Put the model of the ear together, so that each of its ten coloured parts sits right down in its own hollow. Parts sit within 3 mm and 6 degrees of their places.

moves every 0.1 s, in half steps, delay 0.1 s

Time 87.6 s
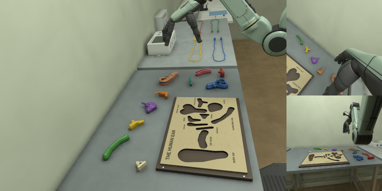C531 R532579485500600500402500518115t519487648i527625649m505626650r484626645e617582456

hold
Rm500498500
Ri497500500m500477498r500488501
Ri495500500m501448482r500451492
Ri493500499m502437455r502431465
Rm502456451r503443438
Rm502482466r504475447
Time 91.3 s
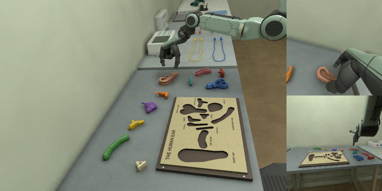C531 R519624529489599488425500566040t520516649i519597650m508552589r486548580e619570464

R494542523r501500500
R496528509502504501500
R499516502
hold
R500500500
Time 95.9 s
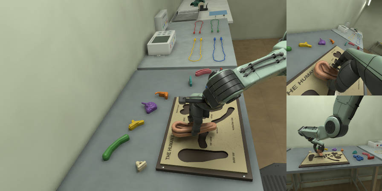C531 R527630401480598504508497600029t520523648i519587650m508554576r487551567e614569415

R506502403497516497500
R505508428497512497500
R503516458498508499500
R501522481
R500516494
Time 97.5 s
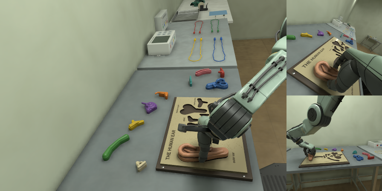C531 R528636381484599505521499598029t519523648i519587650m508554576r487552567e600555397

R500506500t501516498i503483497
Rt500513498i502485497
R499502498t501511499i502487498
Rt501510499i502489499
Rt501509499i501490499
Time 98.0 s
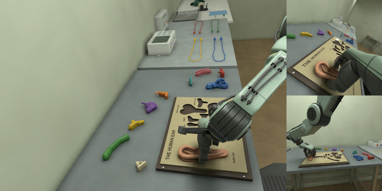C531 R528638381484599505521499598029t519523648i520588650m508554576r487552567e599554396

Rt501507499i501490498
R500500500t500505499i500492498m500500501
Rt501504500i501494499m500499502r500499502
R500502500t500503500i500496500
Rt500501500i500499500m500500499r499500500
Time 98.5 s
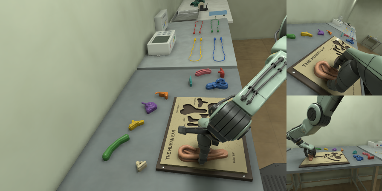C531 R528638381484599505521499598029t519522649i519588650m508554577r487551568e600554397

Rt500500499i500499500r500501498
Rt500499500i501500500
hold
Rt500498501i500501500
Rt500495500i500503499
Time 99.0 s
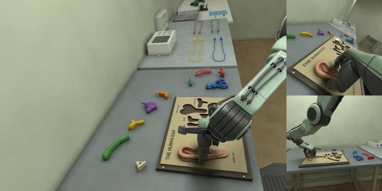C531 R528638381483599504521499598030t519522648i520591650m508554576r487552567e600554397

Rt500493500i499505499m500499504r500499504
Rt501493500i500504500m500498508r500497507
Ri500501500m500498509r500497508
Rt501496500m500500508r500499507
Ri500499500m500501505r500500505
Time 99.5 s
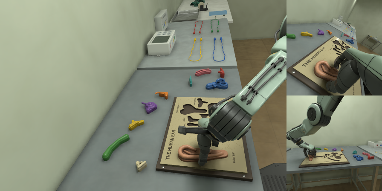C531 R528638381484599504521499598037t519517648i519595650m508552583r487549574e600554397

R500500500m500501503r500500503
R500496500m500500502r500500502
R500488500
R500474500t499502500m500500501
R497462505t499503500
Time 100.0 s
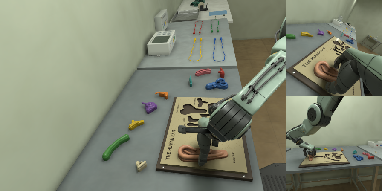C531 R528637381483599505521499598040t520514648i519594650m508552589r487549579e600555397

R486458516501494502500
R471460529501486504500
R449470548502478508500
R430482568501470510500t500501500i500498500
R417492582501464512500t500505500i500495500
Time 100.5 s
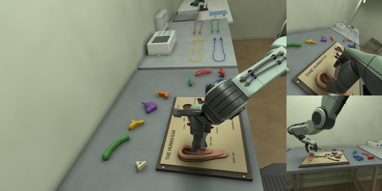C531 R523627385481598504513499599037t519517648i519594650m508552590r487549580e603560403

R412498585500462515500t500508500i500492500
R410500588498462515500t500510500i500490500
R410500588498462515500t500510500i500494500
R408502588498460515500t500504500i500495500
R410508586496462516500t500502500i500496500
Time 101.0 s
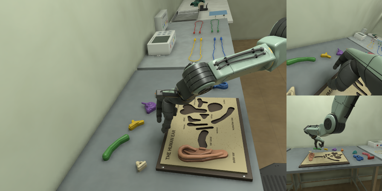C531 R497626410470595493476500597021t519528649i520584650m508552590r487549580e604565418

R412518585496464514500t500499500i500499500
R418526579495464512500t501504499i501495499m500500499r500500499
R434530567495472512500t500501500i500498500m500501500r500499500
R450530550494480510500i500499500m500500501
R471528529497488505500t501506499i501494499m500500499r500500499
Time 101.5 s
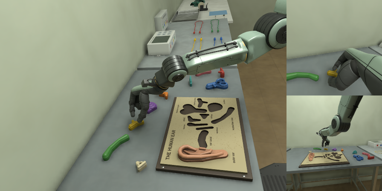C531 R474631431466591478445499584015t520531648i521579650m508552589r487548579e597563430

R487520514499494504500t500500501i500501500m500500501r500501500
R497512503t500501500i500499500m499500500
R500506500t499498501i499503501m500500501r500500501
R500502500
hold
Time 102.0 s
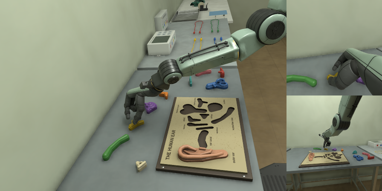C531 R469635434464590474440499580014t520533649i521578650m508552590r487549579e593560433

hold
hold
R500502500
R500506500
R500512500
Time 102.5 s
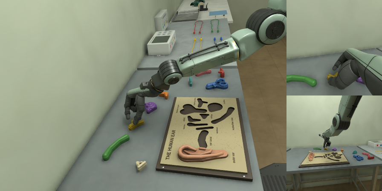C531 R469636435464590474440499580015t519532649i520580650m508552590r487548580e593560433

R502520499
R502522499
R500520500t500504500i500497500
R500512500t501507500i501494500
R500506500t500507500i501494500
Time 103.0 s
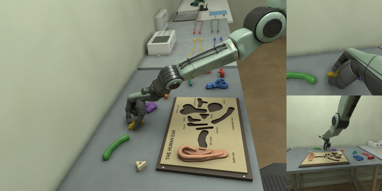C531 R470641434464590474440499580014t519533649i520579650m508552590r487548580e590558433

R500504500t500506500i501494500
Rt500505500i501494500
Rt500505500i500494500
Rt500504499i500496499m500500499
Rt501509497i501492497m500500497r500500497
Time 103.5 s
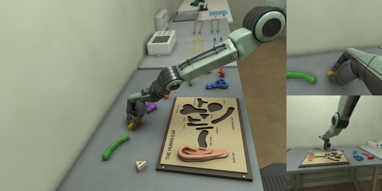C531 R469642434464590474440499580003t520540650i521572651m508552590r487548580e590558433

Rt501513495i502487495m500499496r500500496
R501498502m500500496
R505492505500502500500t501514496i502486496m500500496r500500497
R513482509500506500500m500500496r500500497
R523470516500512500500m500500496r500500497
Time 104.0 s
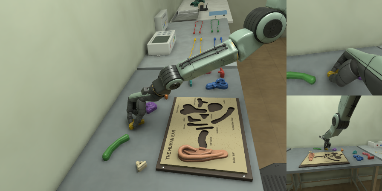C531 R470641435464590475441499581001t519541649i521571651m508552584r487549575e591558433

R536462525500520500500t502514496m500500496r500501497
R547460533500526500500m500500496r500501497
R562462549500538500500
R578470563500550500500m500501497r500501497
R585482572500556500500
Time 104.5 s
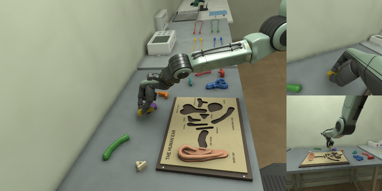C531 R483631446459590485465499594001t519541649i521571651m508553578r487550570e605567434

R582494577500558500500
R579500580500562500500m500501499r499502499
R575502581501562498500
R571502582501562498500
R571502582501564498500
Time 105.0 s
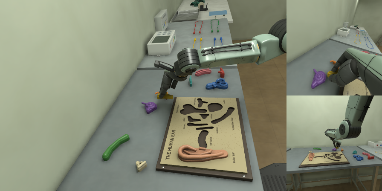C531 R506629468457590509520500598002t519541649i521571651m508554576r486552568e614571435

R571506584501564498500
R569514582502560499500
R562526574502554499500
R553536562501546498500
R537538544499532498500
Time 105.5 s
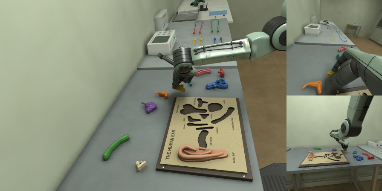C531 R524634490468590530568500573002t519541649i521571651m508554576r486552568e610570440

R524534526499520498500
R511526511
R503518503502504499500t502510497i502490497
R500510500t500503499i500497499
R499504498t500499500i500501500
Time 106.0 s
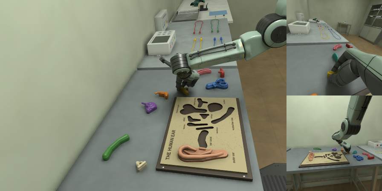C531 R529641495473590535577499563002t519541649i521571651m508554576r486552568e605567443

hold
Rt500501500i500499500
R500500500
hold
hold
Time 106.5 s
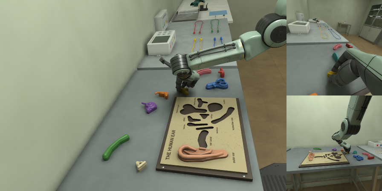C531 R529642495473590535577499563005t519539649i521572651m508554576r486552568e605567443

R500502500t500500499i500500499
Rt500496499i499504499
R500500500t500495499i499506499m500498504r500498505
R500496500t501496500m500499504r501497508
R500488500t501499500i500502500m500499508r501497508
R500480500498498499500t501498500i500502500m500500505r500499506
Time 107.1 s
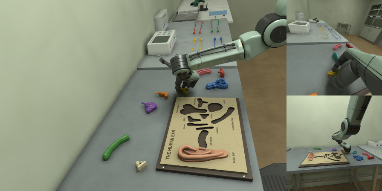C531 R529641495473590535577499563011t519535648i521577650m508553579r486550572e605567443

R501466502498490499500t500497500i500503500r500499504
R503456503499478498500m500500503
R503460503497462497500
R501472504496450495500m499500503
R502486506498442492500m499500503
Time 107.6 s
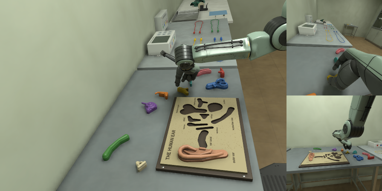C531 R529632495469591528565499576015t519532648i521581650m508553586r487548579e614572442

R502496506498438492500i500499500
R501500504498436492500m500500502
R499500504500436492500r500500501
R499500504500438492500
R499500504500442494500
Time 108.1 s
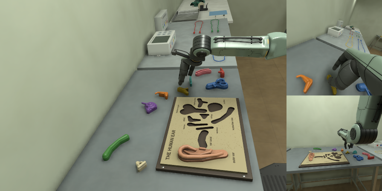C531 R529631496467594506512498599015t519532648i521580650m508552589r487548579e632577442

R497500503502444493500
R497500503502446493500
R499500502503448495500
R499500502503448495500
R499500502505448495500
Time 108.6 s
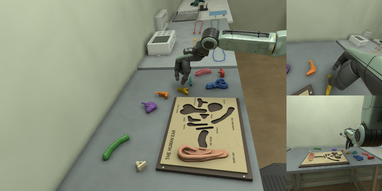C531 R529631496475596492464498593015t519532648i521580650m508552589r487548580e639578443

R497498503505450495500
R498500501505450495500
R498500501505448496500
R498500501507448496500
R498500501507448496500
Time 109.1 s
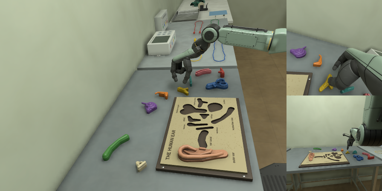C531 R529631496486598486421498561015t519532648i521580650m508552589r487548580e638578446

R498500501508444498500
R498500501508442498500
R498500501508440498500
R498500501508438500500
R500500500508438500500
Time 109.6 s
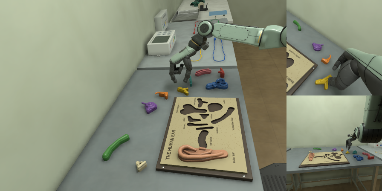C531 R528631496495599489401497517015t519532648i521580650m508552589r487548580e631576453

R500500500509438502500
R499500498509438502500
R500500500507440502500
R500504500505450503500
R500508500505464503500
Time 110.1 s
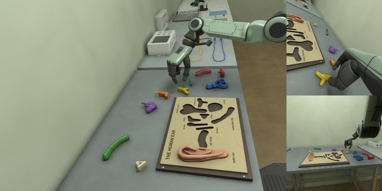C531 R528631496498600496412496453015t519532648i521580650m508552589r487548580e620570463

R500516500502478501500
R500522500500488500500
R500518500
R500512500
hold
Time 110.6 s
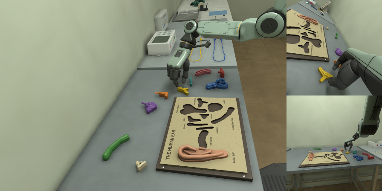C531 R528635496497600497423496436015t519532648i521580650m508552589r487548580e616567467

hold
hold
hold
R500502500
R500506500500498500500
R500512500
